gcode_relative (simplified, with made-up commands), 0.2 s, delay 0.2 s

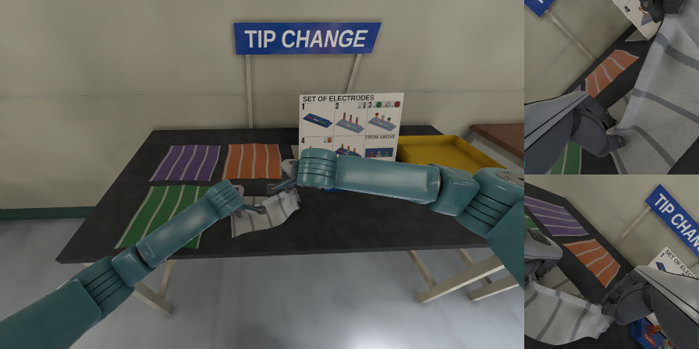R 543 -76 119, 10 1 -100, 99 9 10, 0, tips 15 41 123, 22 50 126, 6 50 124. L 538 77 16, 3 0 -100, -100 -7 -3, 0, tips 15 -30 124, 21 -45 124, 4 -46 124. Base. Head 0 43. Camera 155 0 537, 73 0 -68, 0 -100 0

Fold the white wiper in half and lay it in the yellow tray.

T2 G91 G1 X-0.1 Y2.0 Z8.0 A0.1 B-0.4 C0.0 S0.0
T2 M100 (thumb) 0.3 -1.3 -0.6
